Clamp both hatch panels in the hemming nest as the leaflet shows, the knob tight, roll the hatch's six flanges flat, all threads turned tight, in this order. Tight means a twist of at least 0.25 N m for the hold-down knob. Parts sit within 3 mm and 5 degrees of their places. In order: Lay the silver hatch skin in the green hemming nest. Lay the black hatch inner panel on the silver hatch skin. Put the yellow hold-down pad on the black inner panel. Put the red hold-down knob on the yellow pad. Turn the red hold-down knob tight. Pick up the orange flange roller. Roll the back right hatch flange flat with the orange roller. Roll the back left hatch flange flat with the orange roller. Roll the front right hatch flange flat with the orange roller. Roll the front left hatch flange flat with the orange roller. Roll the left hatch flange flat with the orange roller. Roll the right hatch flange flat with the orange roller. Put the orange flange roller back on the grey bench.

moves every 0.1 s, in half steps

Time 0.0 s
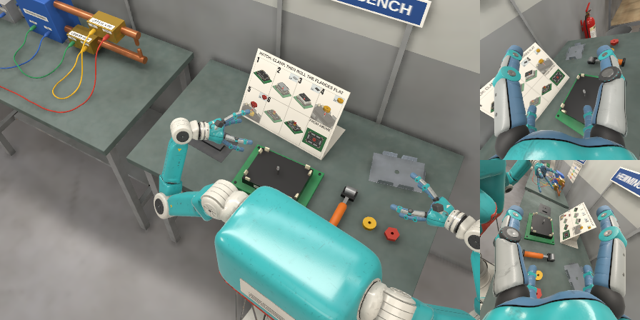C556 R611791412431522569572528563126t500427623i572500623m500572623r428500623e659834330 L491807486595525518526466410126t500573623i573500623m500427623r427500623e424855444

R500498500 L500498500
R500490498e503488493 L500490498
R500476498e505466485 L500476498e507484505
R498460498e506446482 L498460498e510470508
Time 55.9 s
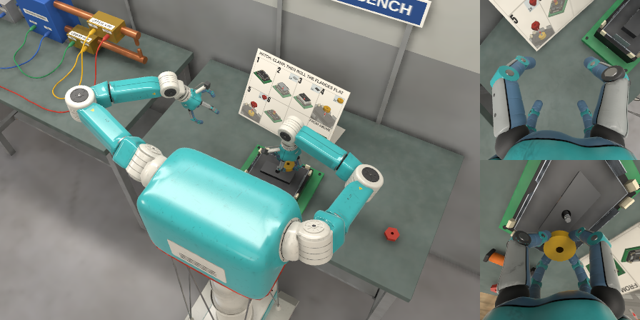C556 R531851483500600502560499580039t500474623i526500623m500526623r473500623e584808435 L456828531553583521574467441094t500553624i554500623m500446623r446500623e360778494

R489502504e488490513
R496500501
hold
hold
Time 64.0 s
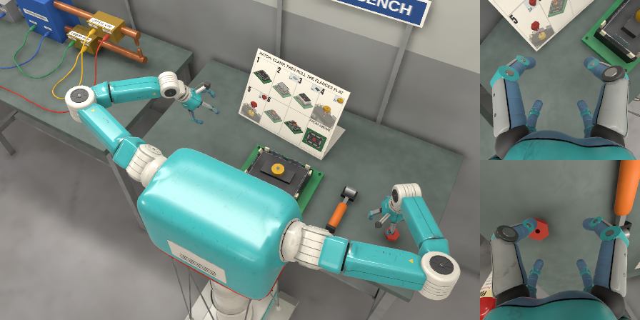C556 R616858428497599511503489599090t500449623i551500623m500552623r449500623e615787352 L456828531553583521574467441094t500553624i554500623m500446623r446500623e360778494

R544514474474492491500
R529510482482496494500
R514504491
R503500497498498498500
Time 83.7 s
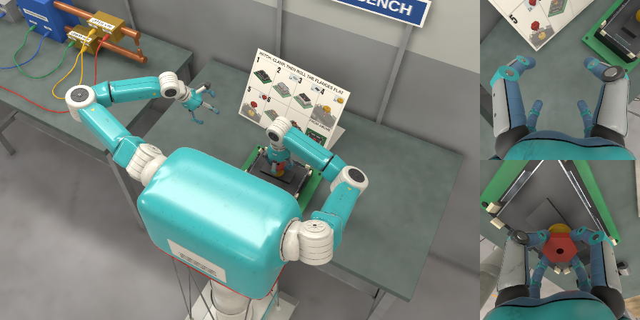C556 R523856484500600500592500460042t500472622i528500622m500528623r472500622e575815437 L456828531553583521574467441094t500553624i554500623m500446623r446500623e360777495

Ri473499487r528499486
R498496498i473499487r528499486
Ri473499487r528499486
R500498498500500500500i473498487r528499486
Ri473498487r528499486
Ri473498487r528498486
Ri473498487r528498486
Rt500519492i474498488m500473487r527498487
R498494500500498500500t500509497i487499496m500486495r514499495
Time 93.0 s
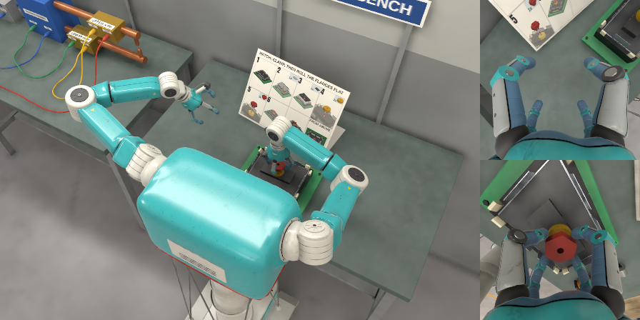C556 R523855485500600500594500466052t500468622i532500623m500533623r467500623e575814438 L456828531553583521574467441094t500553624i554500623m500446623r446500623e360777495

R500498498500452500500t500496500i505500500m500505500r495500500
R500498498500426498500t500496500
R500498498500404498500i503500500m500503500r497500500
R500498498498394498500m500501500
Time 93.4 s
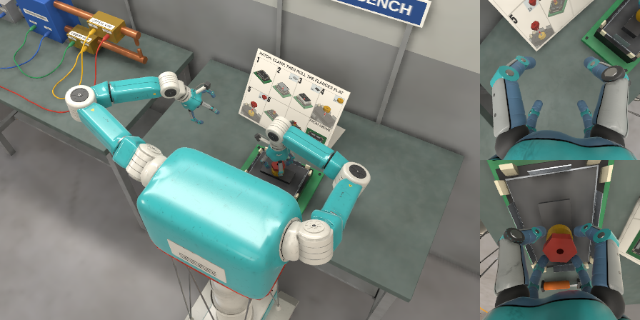C556 R523855485500600501597500525060t500464622i536500623m500537623r463500623e576811438 L456828531553583521574467441094t500553624i554500623m500446623r446500623e360777495

R502498498498390498500t500499500
R502496500498390500500t500499500
R500496498498390500500t500499500
R500496498500392498500t500500501
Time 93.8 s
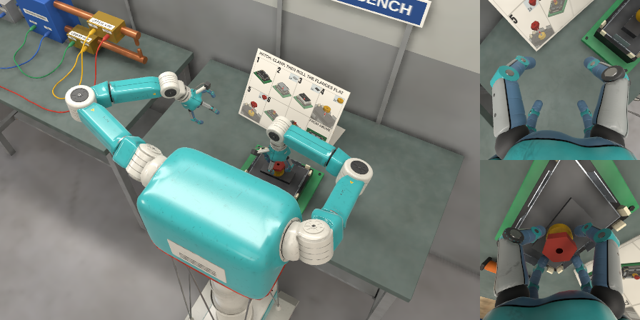C556 R523855485500600500548500588061t500463622i537500623m500537623r463500623e578807439 L456828531553583521574467441094t500553624i554500623m500446623r446500623e360777495

R500498498500392498500
R500498498498392498500e503476505
R500496498498392498500
R500496498498392498500
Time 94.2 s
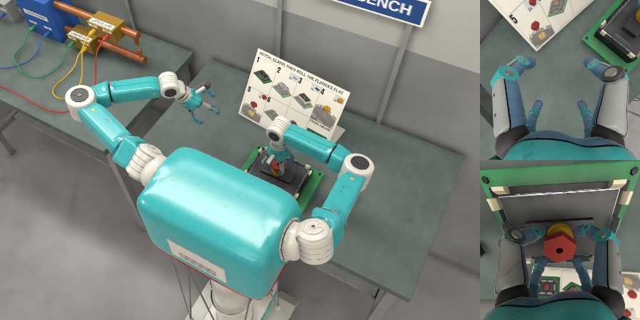C556 R523855485500600500470500595061t500463623i537500623m500537623r463500623e579802440 L456828531553583521574467441094t500553624i554500623m500446623r446500623e360777495

R500498498498392500500
R500496500498390500500
R500496498500390498500
R500496498500392498500
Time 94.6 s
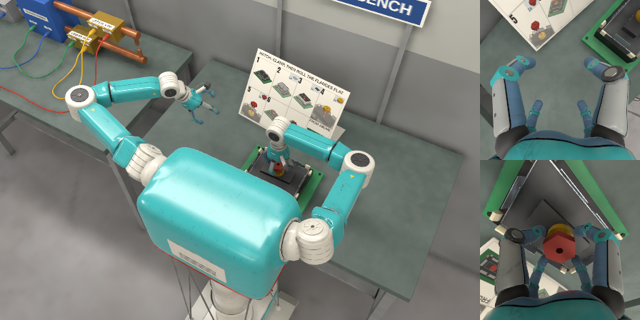C556 R523855485500600500410500543061t500463623i537500623m500537623r463500623e579799441 L456828531553583521574467441094t500553624i554500623m500446623r446500623e360777495

R500496498498392498500
R500496500498392498500
R500498500498392500500
R500498498498390500500
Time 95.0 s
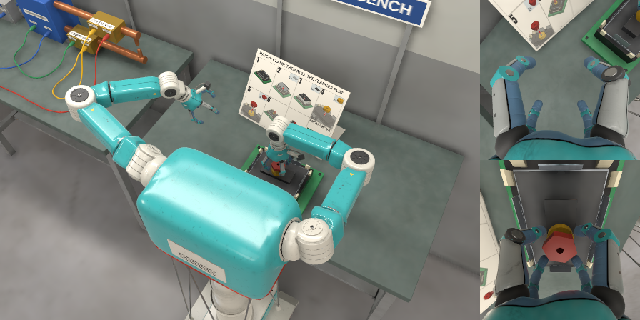C556 R523855485500600500407500464061t500463623i537500623m500537623r463500623e579797441 L456828531553583521574467441094t500553624i554500623m500446623r446500623e360777495

R500496498500390498500
R498496498500390498500
R498496498498392500500
R500496498498392500500
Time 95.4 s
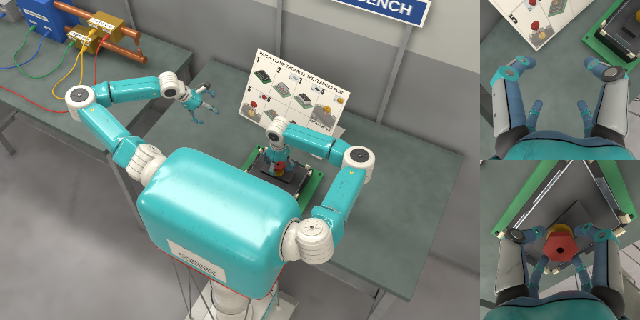C556 R523855485500600500462500407061t500463623i537500623m500537623r463500623e579794442 L456828531553583521574467441094t500553624i554500623m500446623r446500623e360777495

R502496498498392498500
R500498498500392498500e500484502
R498496498500394500500
R500496498498408500500
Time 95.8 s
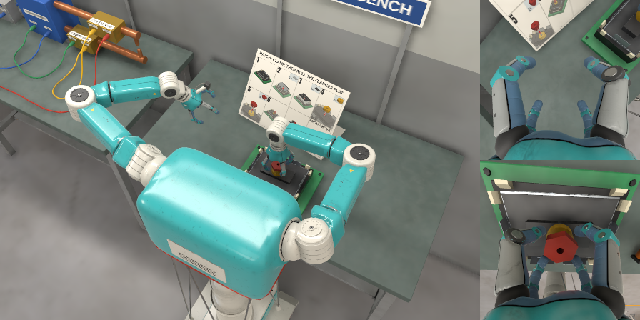C556 R523855485501600501539500408061t500463623i537500623m500537623r463500623e579792442 L456828531553583521574467441094t500553624i554500623m500446623r446500623e360777495

R500496498498430500500
R500496500500460500500
hold
hold
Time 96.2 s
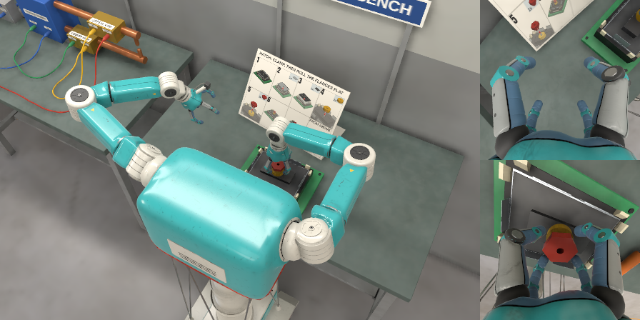C556 R523855485500600501561500420061t500463623i537500623m500537623r463500623e579791442 L456828531553583521574467441094t500553624i554500623m500446623r446500623e360777495

hold
R500496498500502500500t500509500i492500500m500492500r508500500
Rt500512500i489500500m500488500r512500500
R500496498500504500500t500503500i497500500m500497500r503500500
Rt500510497i485500496m500485496r515500496
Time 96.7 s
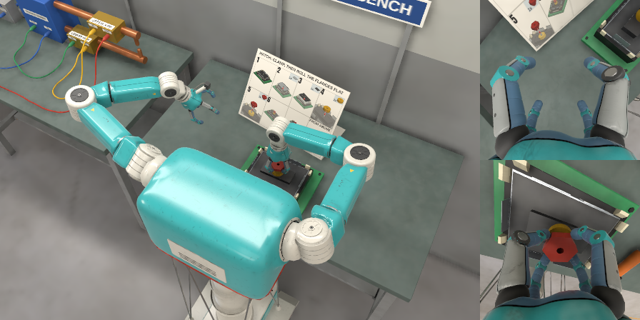C556 R523855485500600501559500419046t500471624i530500623m500530623r470500623e579791442 L456828531553583521574467441094t500553624i554500623m500446623r446500623e360777495

R500498498t500518492i475500489m500475489r525500489
R500498498500506500500t500524489i469500484m500469484r531500484
R500496498500526500500t500522489i471500485m500471485r529500485
R500496498500548500500t500521490i472500486m500472486r528500486
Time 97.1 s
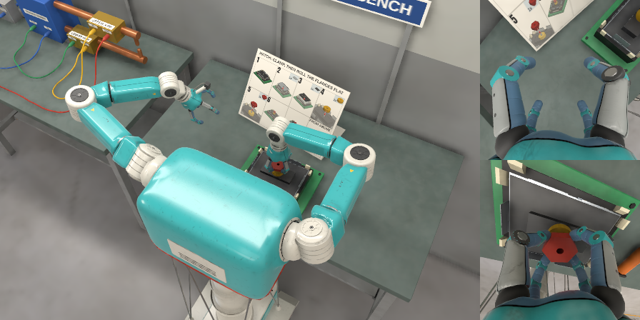C556 R523855485500600500552500415042t500472623i528500622m500528622r472500622e579792442 L456828531553583521574467441094t500553624i554500623m500446623r446500623e360777495

R500496498502574500500t500520491i472500487
R500496498502596500500
R500496498502606500500e498504500
R500496498502610500500
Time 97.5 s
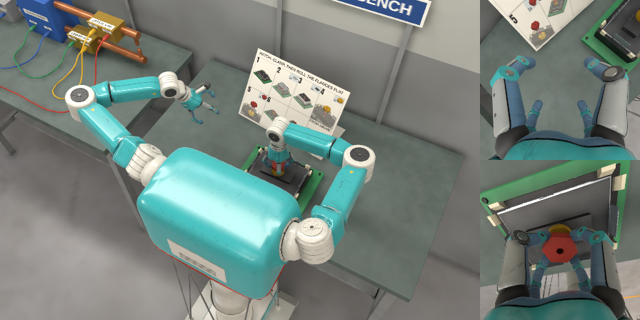C556 R523855485501600500489500401042t500472622i528500622m500528622r472500622e579793442 L456828531553583521574467441094t500553624i554500623m500446623r446500623e360777495

R500496498502610502500
R500496498502608502500
R500496498502608500500
R498494498502608500500e498504500
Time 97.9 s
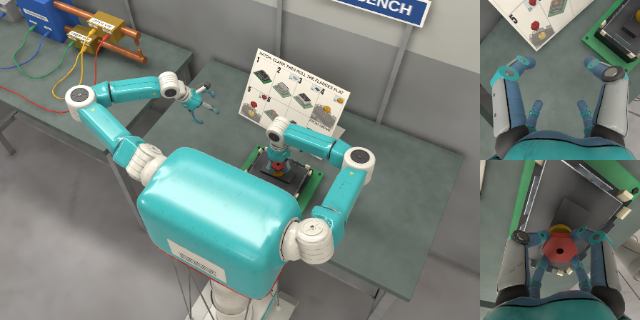C556 R523856485501600500420500440042t500472623i528500622m500528622r472500622e579796441 L456828531553583521574467441094t500553624i554500623m500446623r446500623e360777495

R498494498502610502500
R500494498502610502500
R498494498502608500500
R498494498502608500500
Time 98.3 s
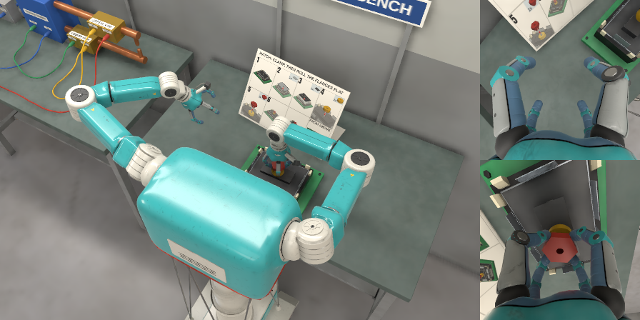C556 R523856485500600499401500516042t500472623i528500622m500528622r472500622e579798441 L456828531553583521574467441094t500553624i554500623m500446623r446500623e360777495

R498494498502610500500e500508498
R498494498502608500500
R498494498502610500500
R498494498502610502500i473499487m500473487r527499487
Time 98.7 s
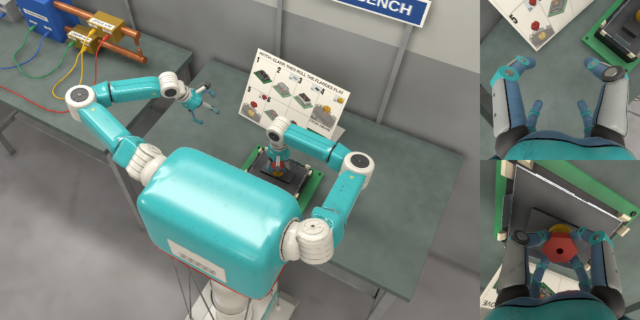C556 R523856485500600499445501583042t500472623i528500622m500528622r472500622e579801440 L456828531553583521574467441094t500553624i554500623m500446623r446500623e360777495

R498494498502608502500
R498494498502608500500e498510498
R498494498502608500500
R498494498502610500500
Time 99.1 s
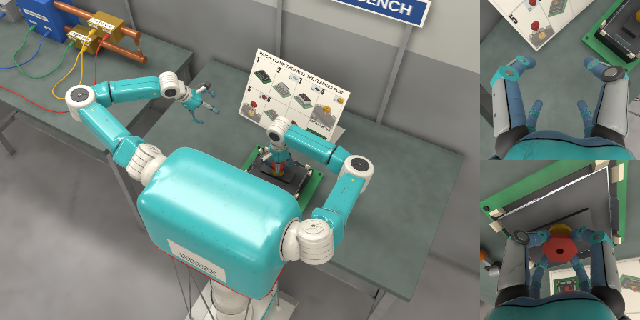C556 R523856485500600500522500598042t500472623i528500622m500528622r472500622e578804439 L456828531553583521574467441094t500553624i554500623m500446623r446500623e360777495

R498494498502610500500
R498494500502608500500
R496492501502610500500e495516497
R496492501502610502500e497514497
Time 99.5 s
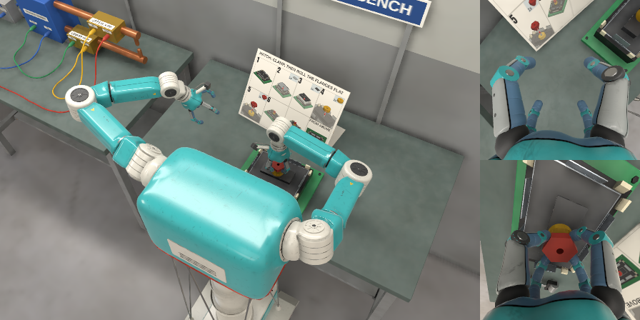C556 R523856484500600500586500551042t500472622i528500622m500528622r472500622e577809439 L456828531553583521574467441094t500553624i554500623m500446623r446500623e360777495

R496492501502608502500
R496492501502606500500
R496492501502592500500
R496492501502570500500
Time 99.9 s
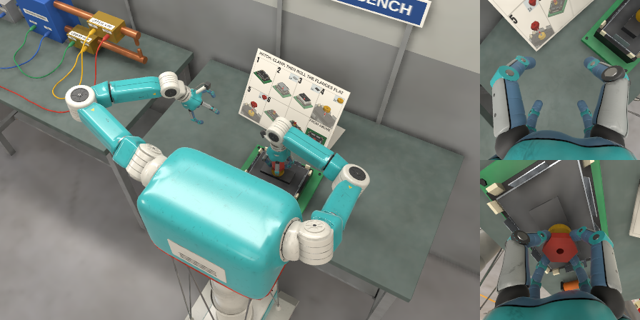C556 R523856484500600500598500478042t500472622i528500622m500528622r472500622e576814438 L456828531553583521574467441094t500553624i554500623m500446623r446500623e360777495

R496492501502540500500
hold
hold
hold
R498498498500500500500
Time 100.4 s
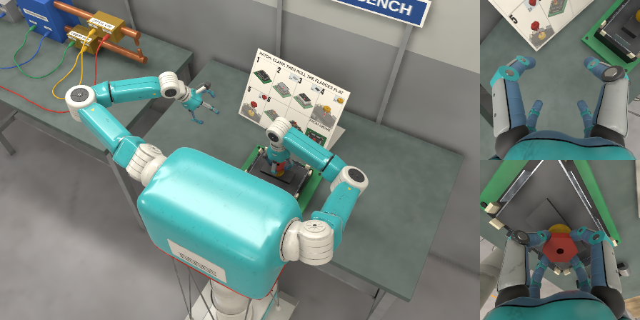C556 R523856484501600500592500461042t500472622i528500622m500528622r472500622e575815437 L456828531553583521574467441094t500553624i554500623m500446623r446500623e360777495

hold
hold
hold
R500498498500500500500
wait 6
Rt500519492i473499487m499473487r527499487
Rt500515493i478499490m499478490r522499490
R498494500500498500500t500506498i491500497m500491497r509500497
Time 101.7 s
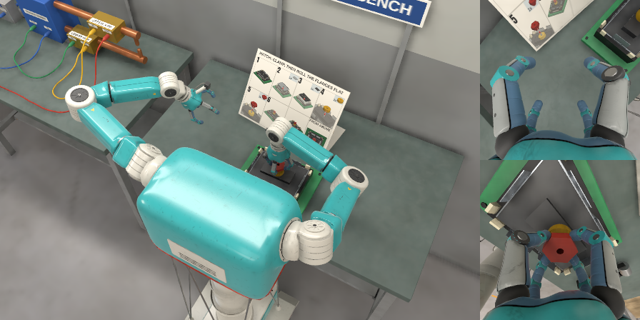C556 R523856484500600500592500460042t500472622i528500622m500528622r472500622e575815437 L456828531553583521574467441094t500553624i554500623m500446623r446500623e360777495

R498492500502496500500t500499500i501500500m500501500r499500500
R496492501502496500500t500498500i502500500m500502500r498500500
R498492500500494500500t500497500i503500500m500503500r497500500
R498494500500478500500t500496500i503500500m500503500r497500500
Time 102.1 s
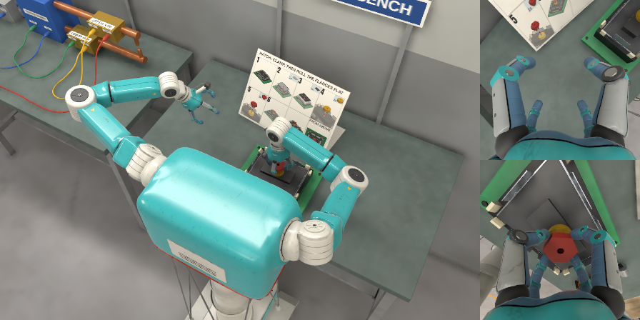C556 R523856485500600500593500463048t500470623i530500622m500531623r469500623e575815437 L456828531553583521574467441094t500553624i554500623m500446623r446500623e360777495

R500496500500456500500t500494500i506500500m500506500r494500500
R500498498500426500500t500495500
R500498498498404498500
R500496498498394498500i502500501
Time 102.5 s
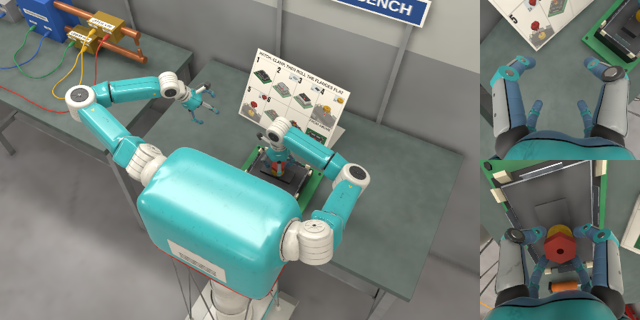C556 R523856485500600501599500513059t500464623i536500622m500537623r464500623e576812438 L456828531553583521574467441094t500553624i554500623m500446623r446500623e360777495

R500496498498392498500t500499501
R500498498500392498500r499500501
R500498498500392500500t500499500
R500496498498390500500
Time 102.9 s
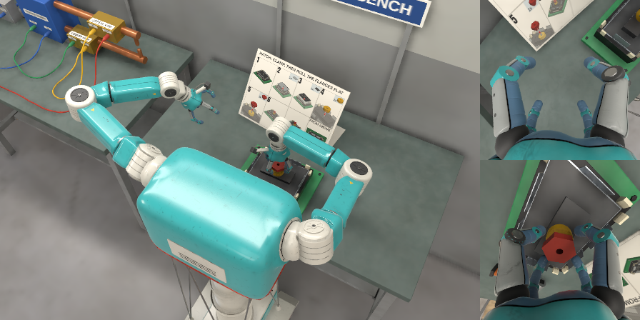C556 R523856485500600501559500581061t500463623i537500623m500537623r463500623e578807439 L456828531553583521574467441094t500553624i554500623m500446623r446500623e360777495

R500496498498390498500
R500496500498392498500
R500496498498392498500
R500498498500392500500
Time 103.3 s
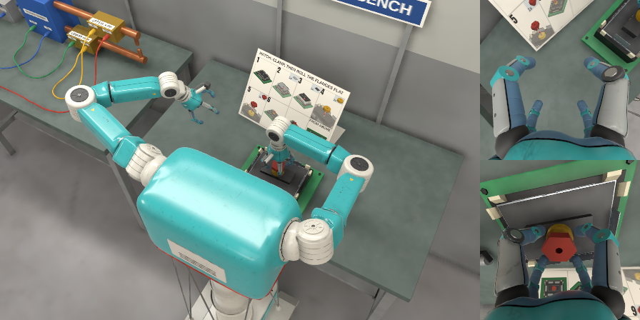C556 R523856485500600500481500598061t500463623i537500623m500537623r463500624e578803440 L456828531553583521574467441094t500553624i554500623m500446623r446500623e360777495

R500498498500392500500
R500496498498390498500
R500496498498390498500e501474506
R500496500498392498500
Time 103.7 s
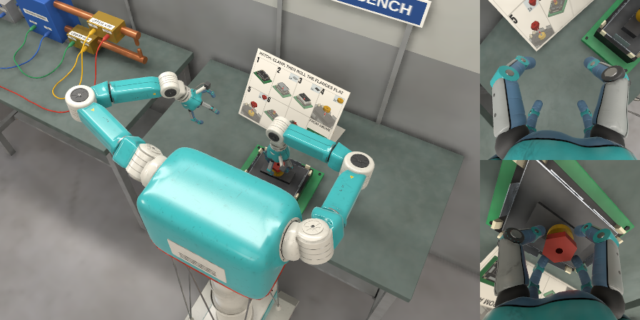C556 R523856485500600500416500554061t500463623i537500623m500537623r463500624e579799441 L456828531553583521574467441094t500553624i554500623m500446623r446500623e360777495

R500496500500392498500
R500496498500390500500
R500496498498390500500
R500498498498390498500
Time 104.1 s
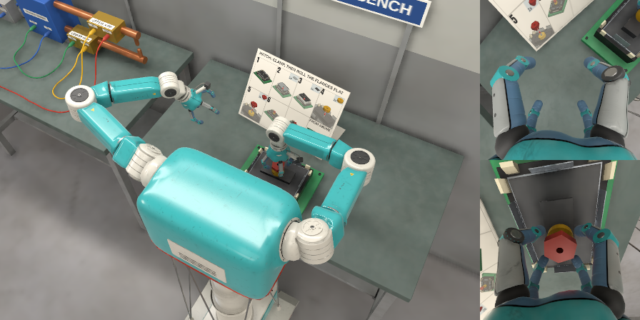C556 R523856485500600500403500476061t500463623i537500623m500537623r463500624e579796441 L456828531553583521574467441094t500553624i554500623m500446623r446500623e360777495

R500498498500392498500
R498496498500392498500
R500496498498390498500
R500496498498390500500
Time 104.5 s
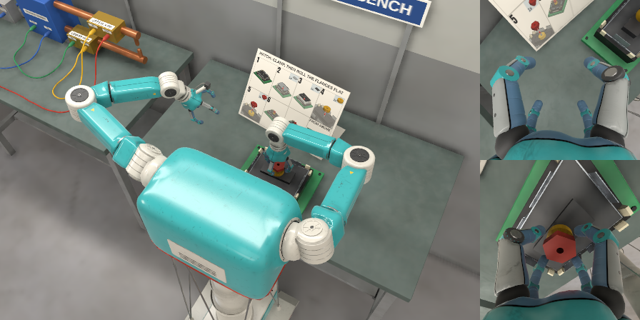C556 R523856485501600501443501418061t500463623i537500623m500537623r463500624e579794442 L456828531553583521574467441094t500553624i554500623m500446623r446500623e360777495

R500496498498392500500
R500496498498392498500
R500496498500394498500
R500498498500408500500
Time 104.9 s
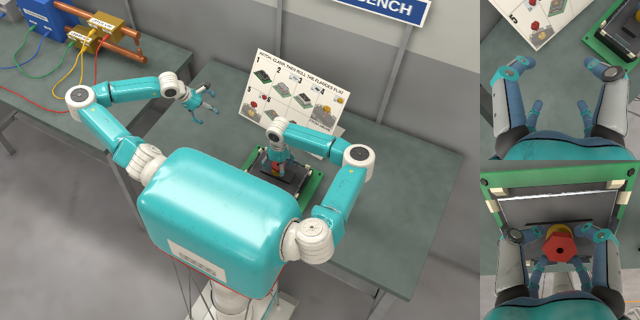C556 R523856485501600501529500404061t500463623i537500623m500537623r463500624e579792442 L456828531553583521574467441094t500553624i554500623m500446623r446500623e360777495

R500498498498426500500
R500496500498456500500
hold
hold
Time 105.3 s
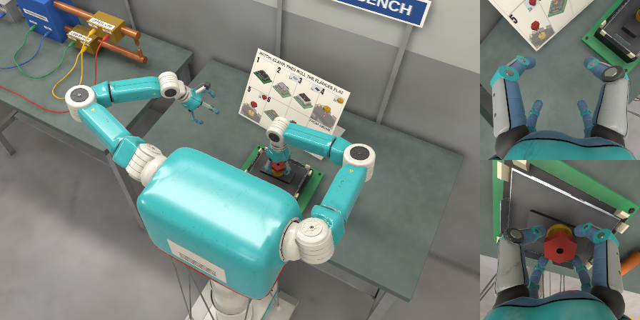C556 R523856485500600500561500420061t500463623i537500623m500537623r463500624e579792442 L456828531553583521574467441094t500553624i554500623m500446623r446500623e360777495

R500496498
Rt500503501i496500500m500497501r504500500
Rt500511501i488500500m500489501r512500500
R500496498502502500500t500512500i489500500m500488500
Rt500507498i491500497m500491497r510500497
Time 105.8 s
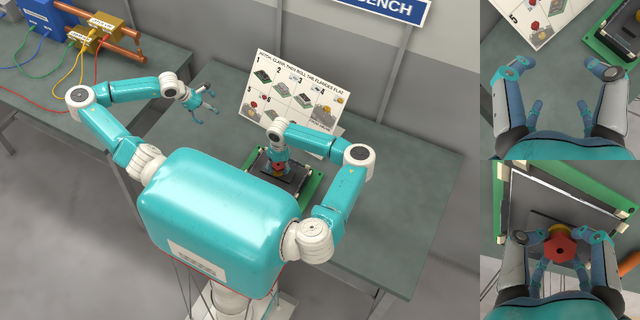C556 R523856485500600501560500420047t500470624i530500624m500530624r470500624e579792442 L456828531553583521574467441094t500553624i554500623m500446623r446500623e360777495

R500498498500504500500t500513495i480500492m500481493r520500492
Rt500517493i475500489m500477490r525500489
R500496498500506500500t500519492i473500488m500475489r527500488
R500494498500522500500t500520491i471500486m500473487r529500486
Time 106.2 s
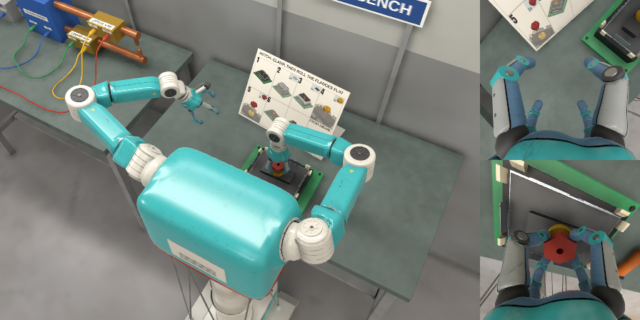C556 R523856485500600501557500418043t500472623i528500623m500528622r472500623e579792442 L456828531553583521574467441094t500553624i554500623m500446623r446500623e360777495

R500494498500542500500r528500486
R498494498502570500500m500474488e500498500
R498494498502594500500t500519492i472500487
R500494498502604500500
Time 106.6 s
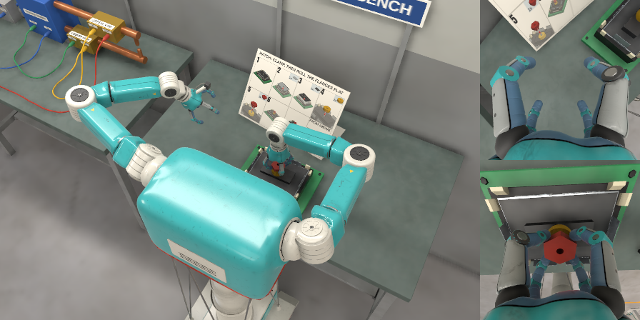C556 R523856485501600500512500401043t500472623i528500623m500528622r472500623e579793442 L456828531553583521574467441094t500553624i554500623m500446623r446500623e360777495

R500494498502606502500
R500494498502606502500
R498494498502606502500e498504500
R498494498502606500500
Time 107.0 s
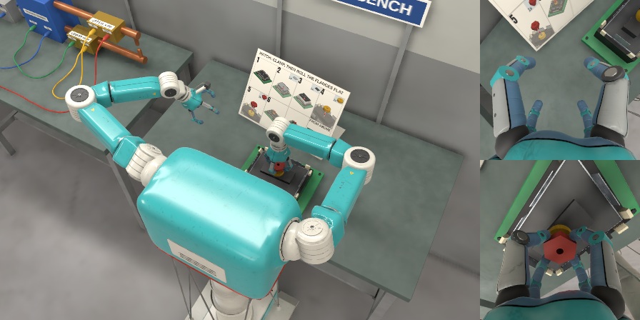C556 R523856485500600500438500422043t500472623i528500623m500528622r472500623e579795441 L456828531553583521574467441094t500553624i554500623m500446623r446500623e360777495

R498494498502606500500
R500494498502606502500
R500494498502606502500
R498494498502606500500
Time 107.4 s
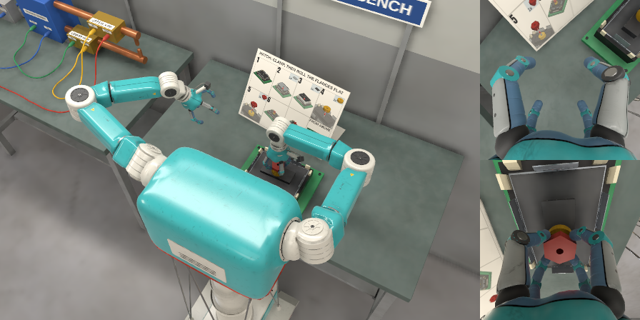C556 R523856485500600500401500489043t500472623i528500623m500528622r472500623e579798441 L456828531553583521574467441094t500553624i554500623m500446623r446500623e360777495

R498494498502606500500e498504500
R498494498502606502500
R498494498502604500500
R498494498502590500500
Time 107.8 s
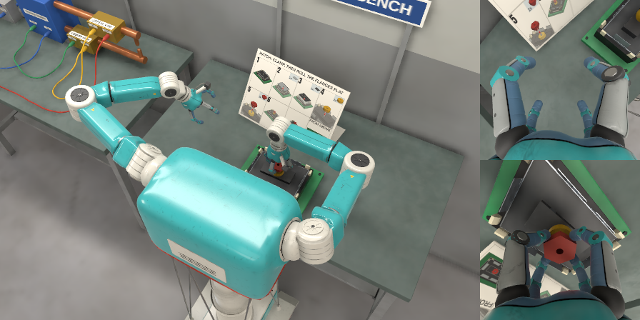C556 R523856485500600499422501563043t500472623i528500623m500528622r472500623e579800441 L456828531553583521574467441094t500553624i554500623m500446623r446500623e360777495

R498494498502574500500
R498494498502562500500
R498494498502554500500
R498494498502552500500i472499487m500475489r528499487
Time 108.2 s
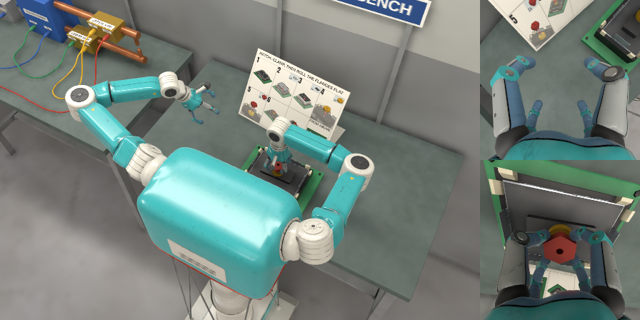C556 R523856485500600499461500592043t500472623i528500623m500528622r472500623e579802440 L456828531553583521574467441094t500553624i554500623m500446623r446500623e360777495

R498492498502552500500i473499487r528499487
R498492498502550500500i473499487r528499487e500500500
R498494498502550500500t500518492i473499487r528499486e500500500
R498494498502552500500i473499487r528499486
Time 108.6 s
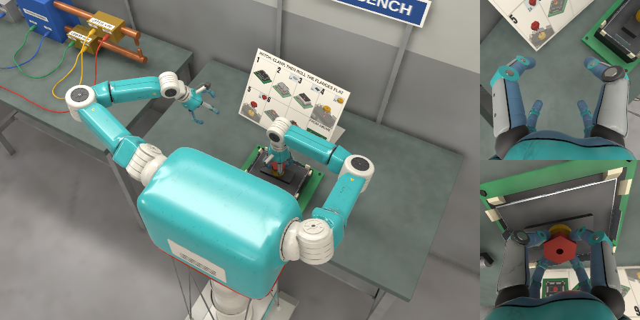C556 R523856485500600500498500600043t500472623i528500622m500528623r472500623e579804440 L456828531553583521574467441094t500553624i554500623m500446623r446500623e360777495

R498492498500552500500i473499487r528499486
R498492498500552500500i473499487r528499486
R498492498502552500500i473499487m500474488r528499486
R498492498502552500500i473498487r528498486
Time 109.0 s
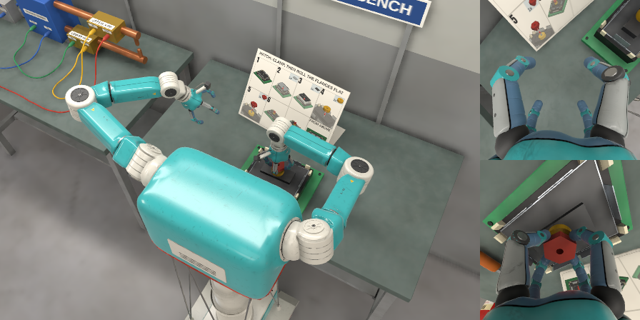C556 R523856485500600500536500593043t500472623i528500622m500528623r472500623e578806439 L456828531553583521574467441094t500553624i554500623m500446623r446500623e360777495

R498492498500550500500i473498487r528498486
R498492498500538500500i473498487r528498486
R498492498502526500500i473498487r528498486
R498492498502520500500i473498487r528498486
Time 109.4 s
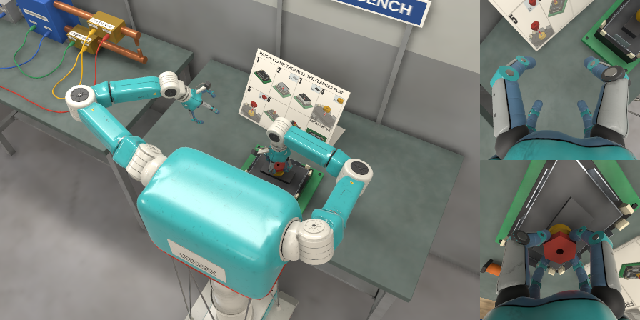C556 R523856485500600500560500580043t500472623i528500622m500528623r472500623e578808439 L456828531553583521574467441094t500553624i554500623m500446623r446500623e360777495

R500496498500500500500i473498487r528498486
Ri473498487r528498486
R498496498i473498487r528498486
Ri472498487r528498486
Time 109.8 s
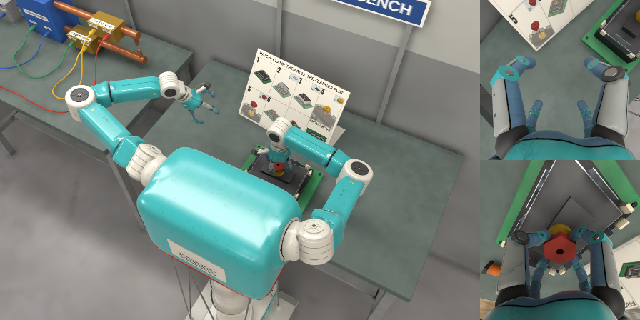C556 R523856485499600500560500580043t500472623i528500622m500528623r472500623e578808439 L456828531553583521574467441094t500553624i554500623m500446623r446500623e360777495

Ri473498487r528498486
Ri472498487r529498486
R498496498500504500500i472498487r529498486
R498496498500512500500i472498487r529498486
R498496498500518500500i472498487r529498486
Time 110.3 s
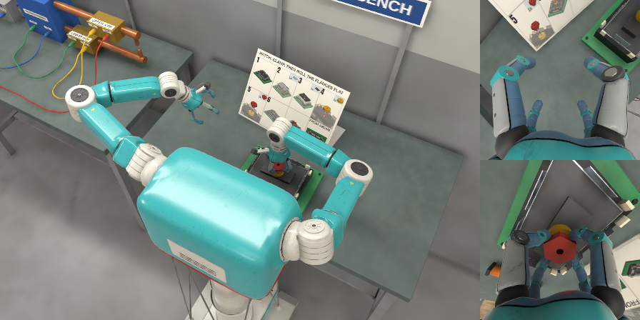C556 R523857485499600500565500576043t500472623i528500622m500528623r472500623e578808439 L456828531553583521574467441094t500553624i554500623m500446623r446500623e360777495

R498496498500520500500t500518492i472498487r528498486
R498496498500514500500i472498487r528498486
R498496498500508500500i472498487r528498486
Ri472498487r529498486
